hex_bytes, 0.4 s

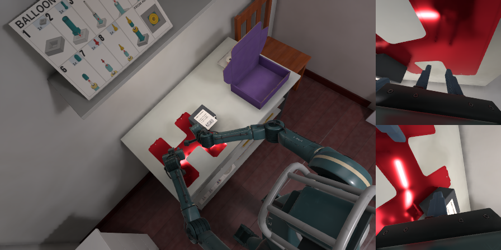R -200 1158 532, -43 69 59, -40 -73 56, 0. L -314 1194 431, -17 77 62, -96 1 -27, 36. Base. Camera 1247, -18 88 43, 98 20 0

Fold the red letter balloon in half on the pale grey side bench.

78A75F9CC8027D881FFFC8F782E90F800800800ACB800800800
